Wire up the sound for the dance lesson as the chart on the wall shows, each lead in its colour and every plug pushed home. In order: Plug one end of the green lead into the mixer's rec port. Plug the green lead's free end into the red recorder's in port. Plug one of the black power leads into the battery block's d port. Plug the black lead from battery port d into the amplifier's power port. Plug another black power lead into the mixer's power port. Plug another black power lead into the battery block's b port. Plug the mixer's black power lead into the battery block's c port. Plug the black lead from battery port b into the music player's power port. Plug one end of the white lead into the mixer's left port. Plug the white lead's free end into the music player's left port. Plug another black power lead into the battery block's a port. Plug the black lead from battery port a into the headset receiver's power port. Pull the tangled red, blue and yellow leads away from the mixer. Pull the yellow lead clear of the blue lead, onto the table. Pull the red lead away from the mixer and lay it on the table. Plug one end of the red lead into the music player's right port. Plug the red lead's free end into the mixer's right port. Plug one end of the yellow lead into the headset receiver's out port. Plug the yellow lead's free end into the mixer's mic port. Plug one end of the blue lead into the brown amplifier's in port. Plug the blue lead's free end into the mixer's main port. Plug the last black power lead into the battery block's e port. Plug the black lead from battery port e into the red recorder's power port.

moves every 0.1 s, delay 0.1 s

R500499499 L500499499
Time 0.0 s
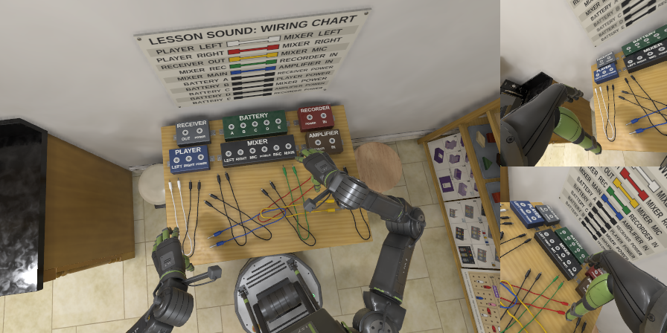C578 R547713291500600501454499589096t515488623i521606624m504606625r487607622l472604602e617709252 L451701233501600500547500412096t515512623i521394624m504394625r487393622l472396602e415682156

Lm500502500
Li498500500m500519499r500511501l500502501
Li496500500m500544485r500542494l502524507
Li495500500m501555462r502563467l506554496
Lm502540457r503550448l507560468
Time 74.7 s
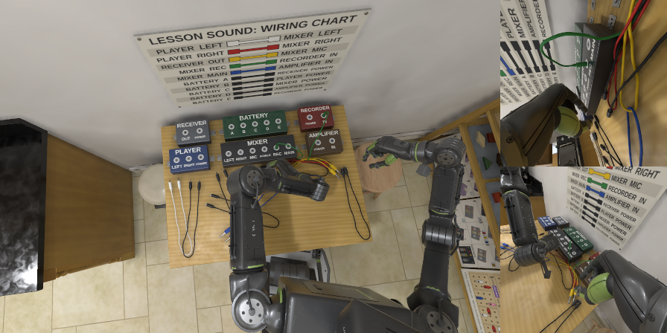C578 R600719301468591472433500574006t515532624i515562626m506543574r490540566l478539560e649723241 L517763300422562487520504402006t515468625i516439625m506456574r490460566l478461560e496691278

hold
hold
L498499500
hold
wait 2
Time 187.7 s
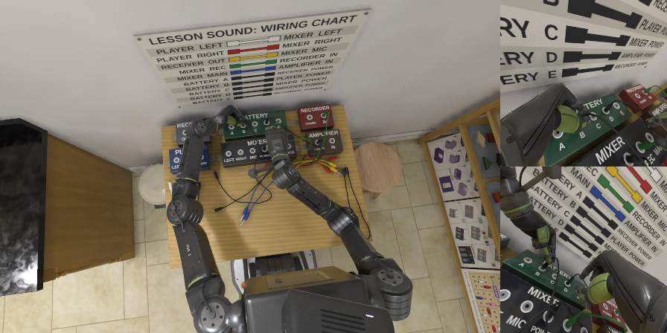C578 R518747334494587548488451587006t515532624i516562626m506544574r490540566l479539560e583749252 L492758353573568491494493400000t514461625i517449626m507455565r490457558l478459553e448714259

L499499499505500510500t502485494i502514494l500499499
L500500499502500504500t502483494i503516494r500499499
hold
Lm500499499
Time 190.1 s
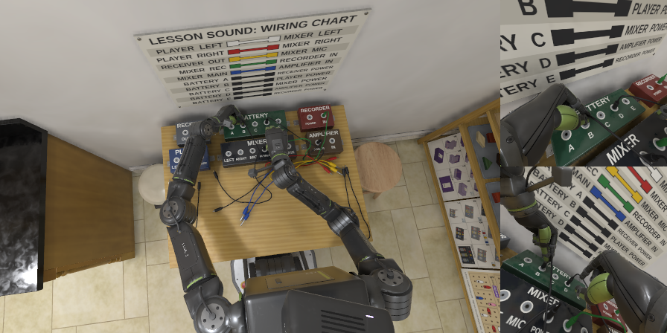C578 R518747334494587548488451587006t515532624i516562626m506544574r490540566l479539560e583749252 L490759354561579496494500400000t511458625i519452625m507455562r490457556l478458551e444712258

L501489499
L501491499
Lt505487496i500510496
Lt505491497i500507497
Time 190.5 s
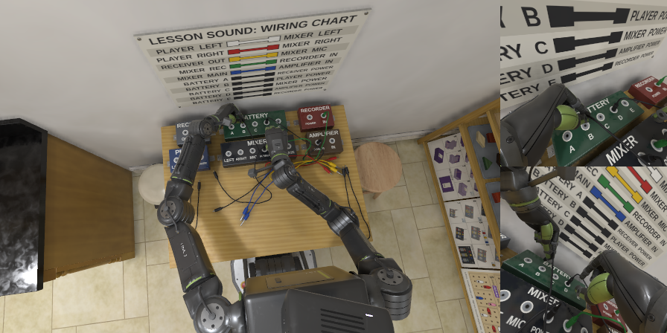C578 R518747334494587548488451587006t515532624i516562626m506544574r490540566l479539560e583749252 L490756354561579496494500400000t511457625i519452625m507455562r490457556l478458551e443710258

R501499499 Lm500501501r500501501
L501498498m500501502l500501501
hold
hold
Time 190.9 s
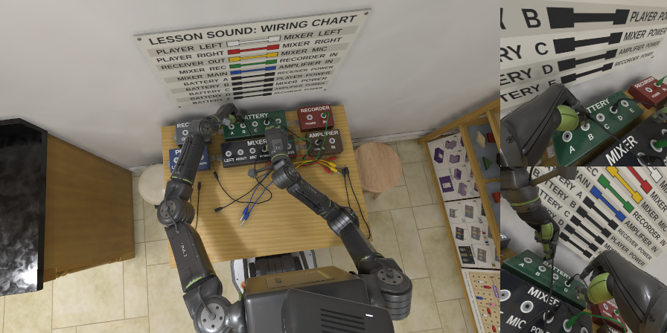C578 R518747334494587548488451587006t515532624i516562626m506544574r490540566l479539560e583749251 L490756354561579496494500400000t511459625i518453624m507455563r490458557l478458551e443710258

Lm500500501r500500501l501500501
L501498498500501501500
L500497496500502503500
L500497493501503505500
L500497490501505507500
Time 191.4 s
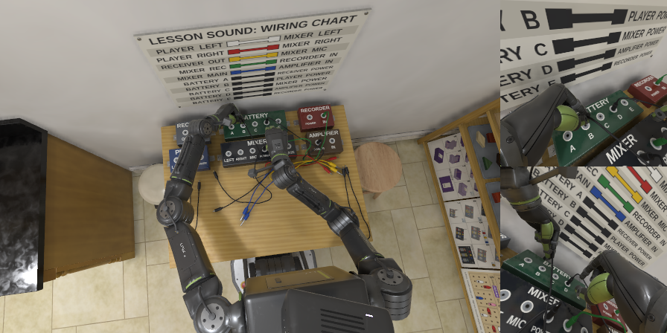C578 R518747334494587548488451587006t515532624i516562626m506544574r490540566l479539560e583749251 L490756354560580496493500400000t511459625i518453624m506456565r490458558l479459553e443710258

L500496488501508509500
L498496486502510512500
L496496484504512516500t505488497
L495497482506515519500e489484498
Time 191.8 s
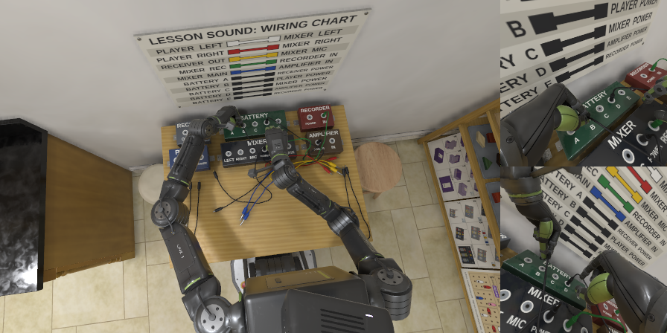C578 R518747334494587548488451587006t515532624i516562626m506544574r490540566l479539560e583749251 L489755349548588492482500402000t511459625i518453624m506456565r490458558l479459553e439707257

L494496482508517521500t505487497i501508497m500500499r500500499l500500499
L493497483510519523500t505485496i501510496
L493499486511519523500t505484495i501512495m500500498r500499498
L493500490513519522500t505483494i501513494l500499499
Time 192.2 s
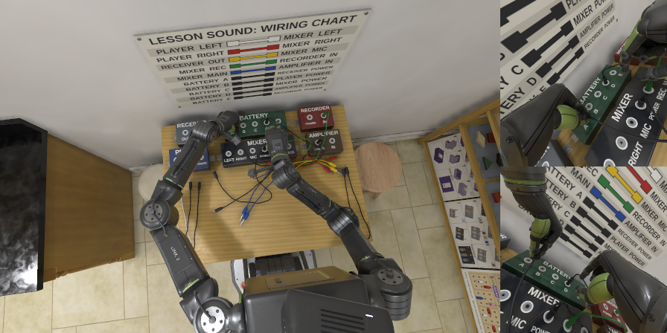C578 R518747334494587548488451587006t515532624i516562626m506544574r490540566l479539560e583749251 L485755342516599495458502409000t511458625i518452625m507456564r490458557l478459552e433700255

L495500493515520521500t506485495i502512495
L498502495517520520500t505487496i500510496m500499499
L501504497519520518500t504491497i497505498
L505505499520520517500m500500501r499500501l500501501
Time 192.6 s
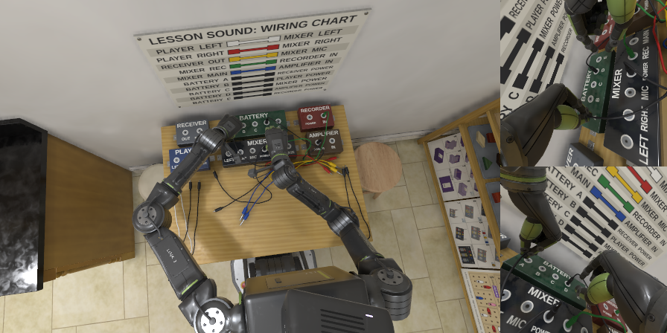C578 R518747334494587548488451587006t515532624i516562626m506544574r490540566l479539560e583749251 L481756340484597517433502426000t512457625i521454624m507455563r490457556l478458551e430698253

L508507500521519515500m500501502
L511509500521519513500r500501501l501501501
L512510499520517511500t507490498
L513511499517514508500t506491498m500500501
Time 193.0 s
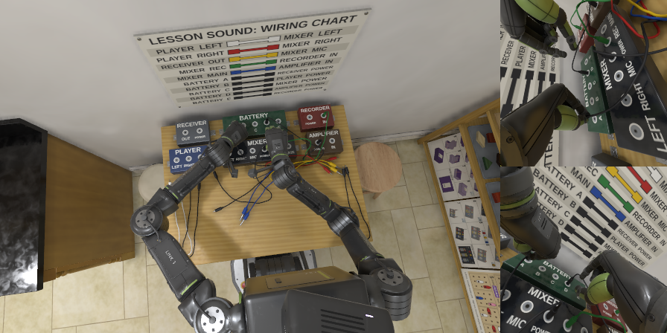C578 R518747334494587548488451587006t515532624i516562626m506544574r490540566l479539560e583749251 L483759342473581552414503450000t509457624i518453624m506456564r490457557l478459552e427702250

L512512498514511505500
L509512498511509503500
L506511499508506502500
L504511499505503502500
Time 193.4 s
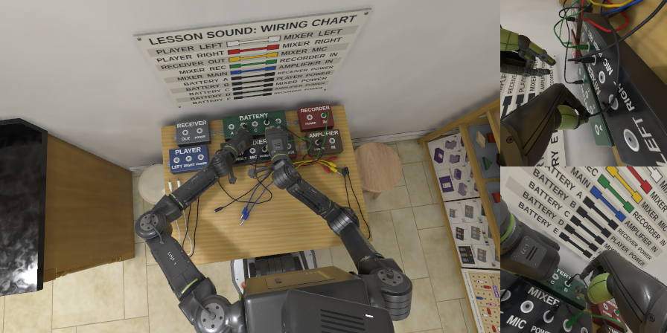C578 R518747334494587548488451587006t515532624i516562626m506544574r490540566l479539560e583749251 L488764342477565572406504467000t509457625i518453624m506456565r490458558l479459552e428711246

L504508498
L502503499501501500500
hold
hold
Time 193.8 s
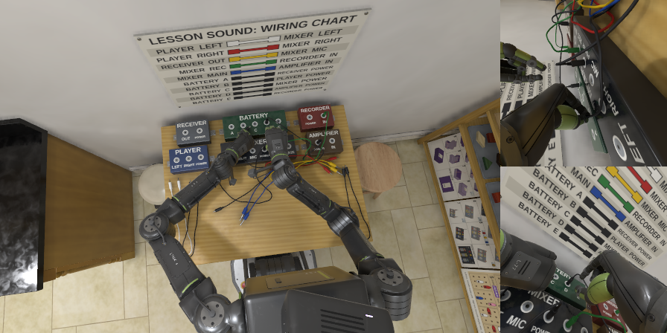C578 R518747334494587548488451587006t515532624i516562626m506544574r490540566l479539560e583749251 L489767342478562576405504470000t509457625i518453624m506456565r490458558l479459552e429715245

hold
hold
hold
L501499500
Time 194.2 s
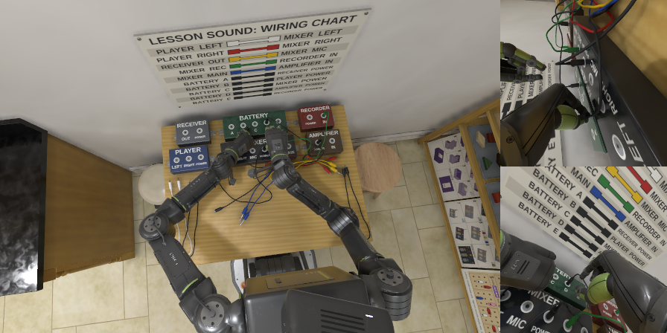C578 R518747334494587548488451587006t515532624i516562626m506544574r490540566l479539560e583749251 L488768342479562576405504470000t509457625i518453624m506456565r490458558l479459552e429715245

L501499501
hold
hold
hold
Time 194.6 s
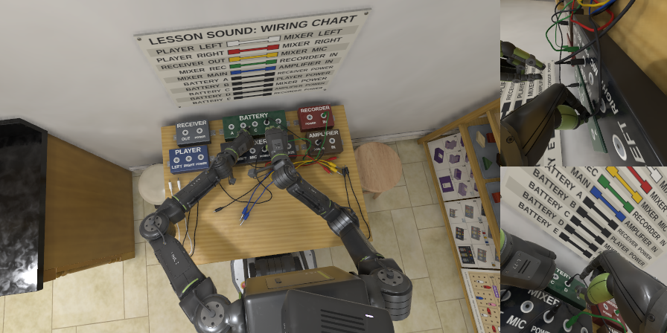C578 R518747334494587548488451587006t515532624i516562626m506544574r490540566l479539560e583749251 L488768343479562576405504470000t509457625i518453624m506456565r490458558l479459552e429715245

hold
L501498502
L500499506
L500500507
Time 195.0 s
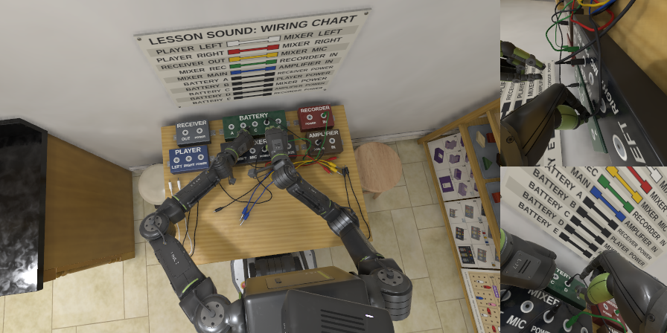C578 R518747334494587548488451587006t515532624i516562626m506544574r490540566l479539560e583749251 L488768343479562576405504470000t509457625i518453624m506456565r490458558l479459552e429715245

L500501505l500500501
L501500502t506497499i499501499m500500502r500500502
L501499500t506507500i498490501m500500506l501502503
Lt506514500i498483501m500501508r500502506l500501504
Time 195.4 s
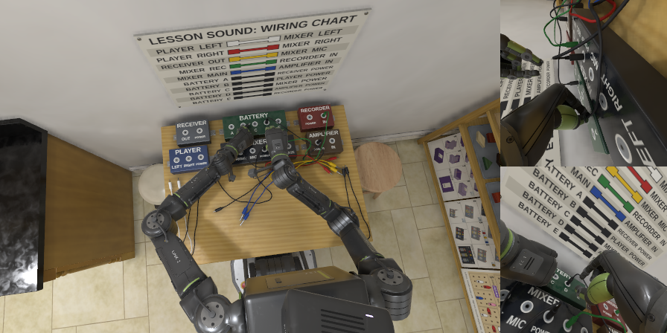C578 R518747334494587548488451587006t515532624i516562626m506544574r490540566l479539560e583749251 L488768346478561576405504470000t509457625i517453624m506456566r490458558l478459553e431714247

Lt507514500i498480501m500501507r500501504l500501503
Lt502510500i499488500m500500502r500499503l500500502
Lt500503500i499496500m500500501r500500502l500500502
hold
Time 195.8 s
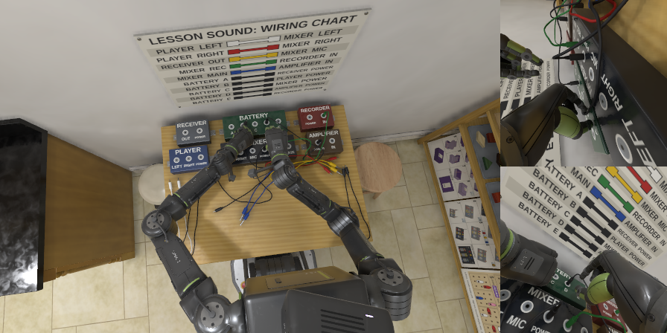C578 R518747334494587548488451587006t515532624i516562626m506544574r490540566l479539560e583749251 L488768346479561576405504470011t515471624i515435625m507457574r490459563l478461557e431714247

Ll500500502
Lr500501502
hold
hold
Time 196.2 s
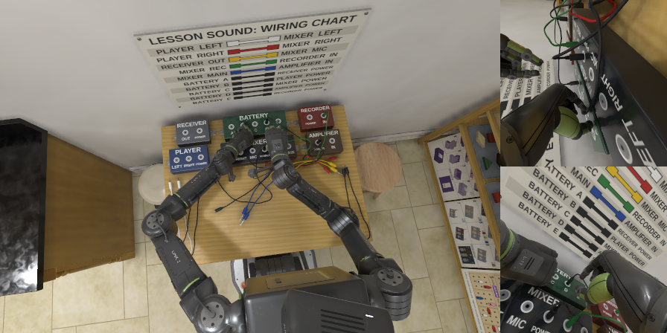C578 R518747334494587548488451587006t515532624i516562626m506544574r490540566l479539560e583749251 L488768346479561576405504470011t515472625i515434625m507457574r490460566l478461559e431714247

L501498499
L501494499
L501490499
L500486499
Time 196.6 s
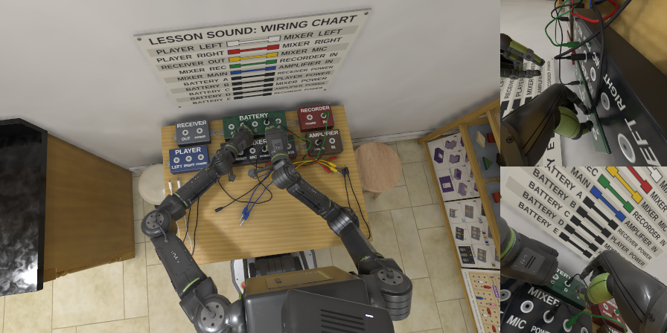C578 R518747334494587548488451587006t515532624i516562626m506544574r490540566l479539560e583749251 L488767346479561576405504470011t515472625i515434625m507457574r490460566l478461559e430714247

L500484499
L501484499
L501484499
L501487499
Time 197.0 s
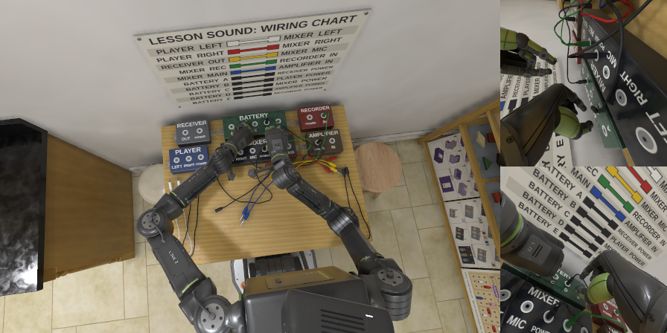C578 R518747334494587548488451587006t515532624i516562626m506544574r490540566l479539560e583749251 L488760346479561576405504470011t515472625i515434625m507457574r490460566l478461559e429709248

L501491500
hold
L501498499
hold
L501498499
B500501501
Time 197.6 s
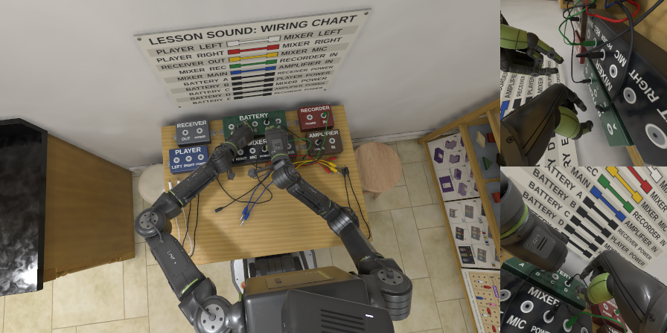C578 R518747334494587548488451587006t515532624i516562626m506544574r490540566l479539560e583749251 L488758346479561576405504470011t515472625i515434625m507457574r490460566l478461559e428707248

B498509508
B493522521
B489534533
B487539538
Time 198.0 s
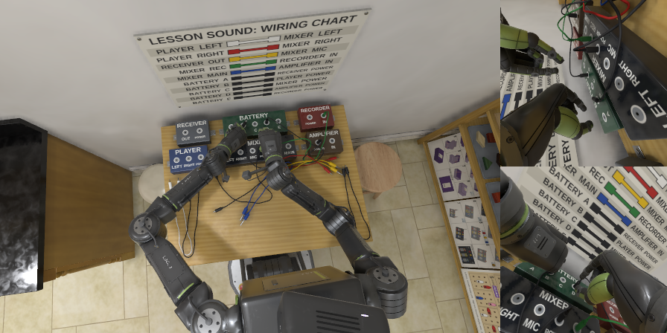C578 R508748331491588547485452586006t515532624i516562626m506544574r490540566l479539560e577749251 L478758342475562575406503466011t515472625i515434625m507457574r490460566l478461559e422707243

B488536535
R502499500500501500500 L502499499 B492525525
B497510510
hold
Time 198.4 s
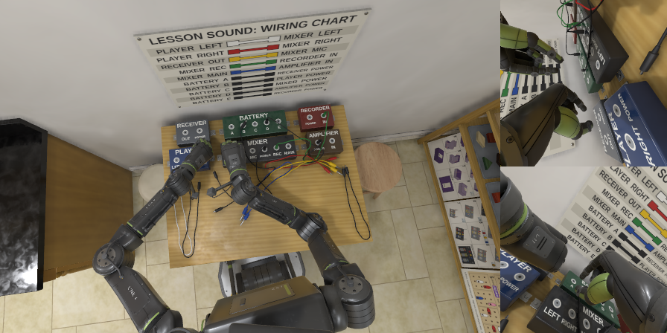C578 R479747319488587547477451584006t515532624i516562626m506544574r490540566l479539560e557749248 L447757328469561573410505458011t515472625i515434625m507457574r490460566l478461559e403707225

hold
hold
hold
hold
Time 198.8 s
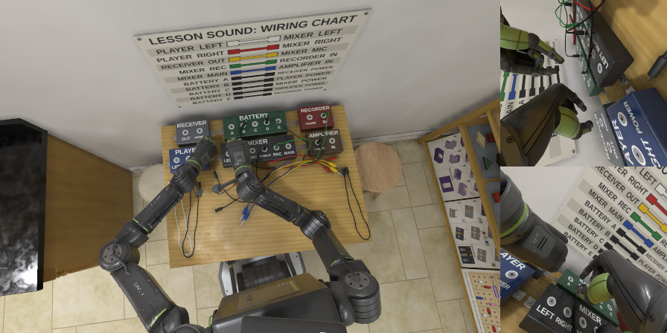C578 R483747322487587547478452585006t515532624i516562626m506544574r490540566l479539560e557749248 L452758330469562572409503458011t515472625i515434625m507457574r490460566l478461559e404707225

hold
hold
hold
hold
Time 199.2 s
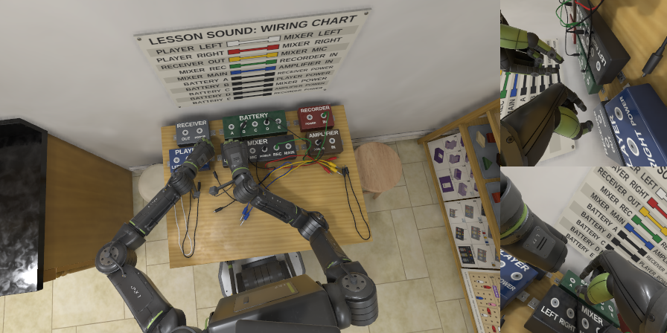C578 R481747321488587547477451584006t515532624i516562626m506544574r490540566l479539560e556749248 L450758329469561573409504458011t515472625i515434625m507457574r490460566l478461559e403707224

R501498503499498496500e504492512
R501497507499495491500e507484524
R503497512499493486500e506480526
R504497515498491483500
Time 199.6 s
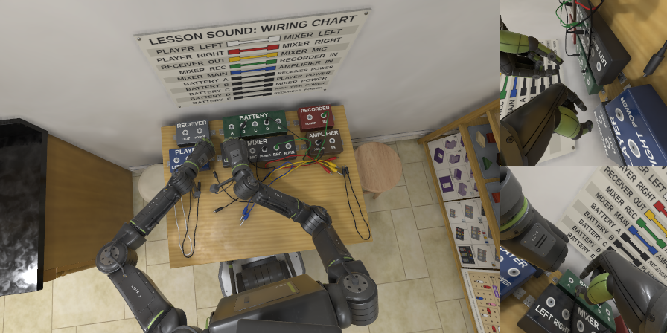C578 R482747324494589546469455584006t515532624i516562626m506544574r490540566l479539560e558746253 L450758329469561572409504458011t515472625i515434625m507457574r490460566l478461559e403707224

R505497519499489479500
R506499521501488476500
R506501522503487475500
R506503522505486475500
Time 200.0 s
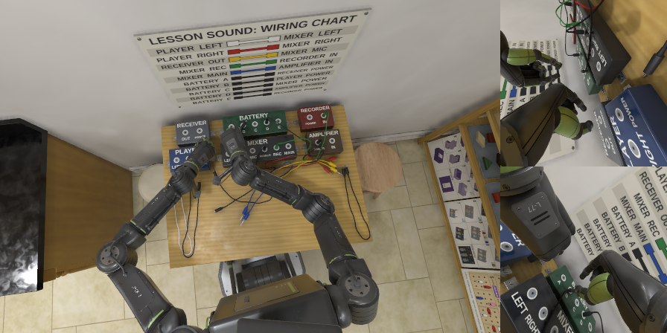C578 R485746333516587546443470577006t515532624i516562626m506544574r490540566l479539560e558737263 L450758329469561572409504458011t515472625i515434625m507457574r490460566l478461559e403707224

R506506522506487475500
R506509520508488477500
R505512516508489481500
R505515513507491485500
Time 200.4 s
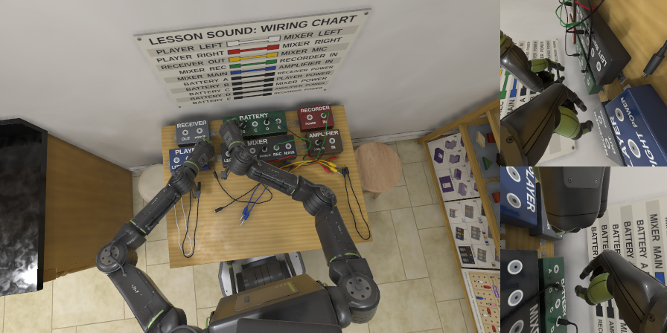C578 R488750343536573559422488562006t515532624i516562626m506544574r490540566l479539560e558729269 L450758329469561572409504458011t515472625i515434625m507457574r490460566l478461559e403707224

R504516509506493489500
R503516506504495493500
R502514502502498497500
R501511500501499499500
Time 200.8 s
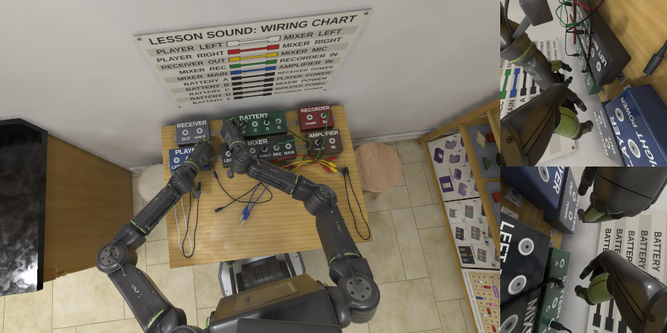C578 R490756347541562567416497554006t515532624i516562626m506544574r490540566l479539560e558729269 L450758329469561572409504458011t515472625i515434625m507457574r490460566l478461559e403707224

R501506499
hold
R501499499
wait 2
R502501500
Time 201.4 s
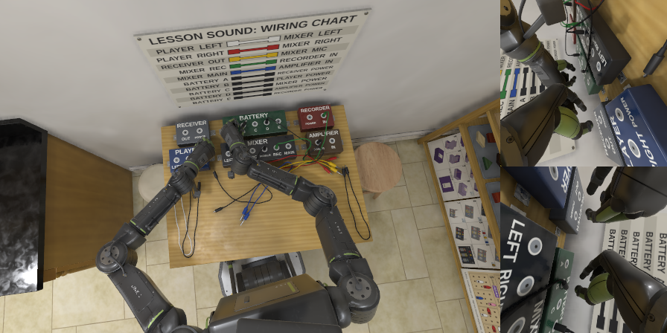C578 R489759347540562568416497554006t515532624i516562626m506544574r490540566l479539560e558730268 L450758329469561572409504458011t515472625i515434625m507457574r490460566l478461559e403707224

R503503500
R503504500
R503504500
R503504500
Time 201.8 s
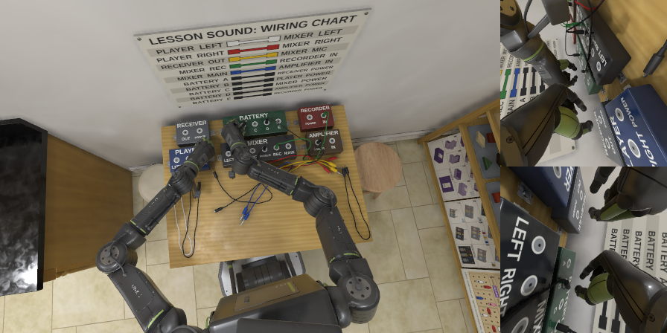C578 R490761348540562567416497554006t515532624i516562626m506544574r490540566l479539560e559730268 L450758329469561572409504458011t515472625i515434625m507457574r490460566l478461559e403707224

R503504500
R502504500
R502504500
R501504499
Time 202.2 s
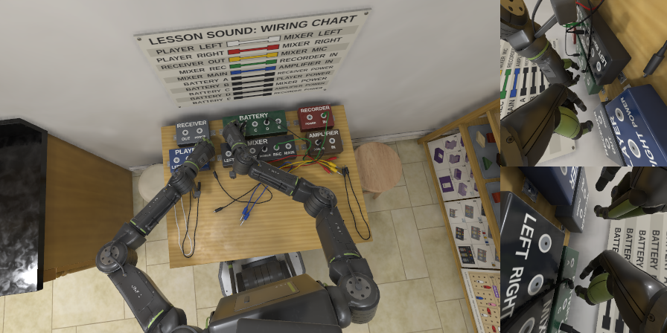C578 R491763348540562567416497554006t515532624i516562626m506544574r490540566l479539560e559731268 L450758329469561572409504458011t515472625i515434625m507457574r490460566l478461559e403707224

R501505499
R501505499
R502504499500499500500
R501504499
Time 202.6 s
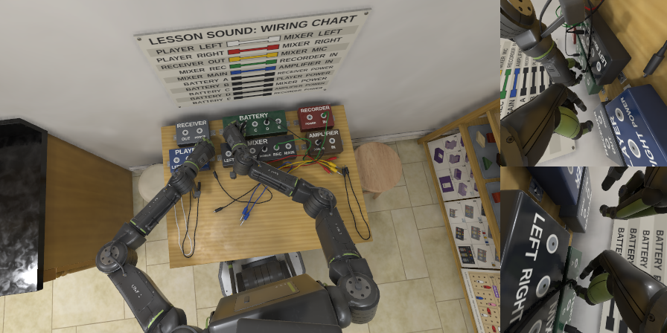C578 R491765348540562568416497553006t515532624i516562626m506544574r490540566l479539560e559732267 L450758329469561572409504458011t515472625i515434625m507457574r490460566l478461559e403707224

R501505499
R501505499
R501504499
R501504499
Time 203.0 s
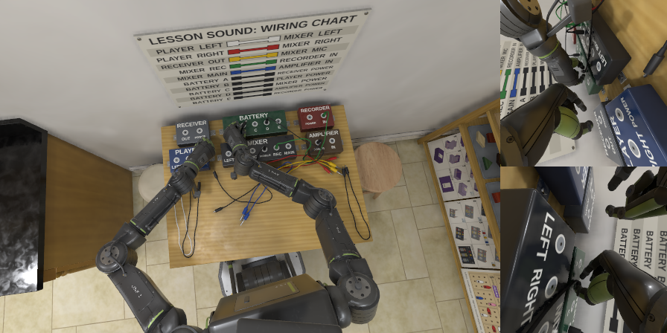C578 R491768348540562568415497553006t515532624i516562626m506544574r490540566l479539560e559732266 L450758329469561572409504458011t515472625i515434625m507457574r490460566l478461559e403707224

R501504499
R501504499
R501505499
Rt502500501
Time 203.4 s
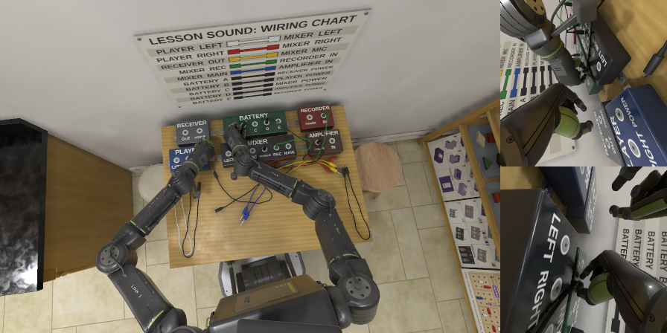C578 R491769348540561568415496553006t513532624i515562626m506544574r490540566l479539560e558733266 L450757329469561573409504458011t515472625i515434625m507457574r490460566l478461559e403707224

hold
R501499500
Rt504499500
R501500500500500500500
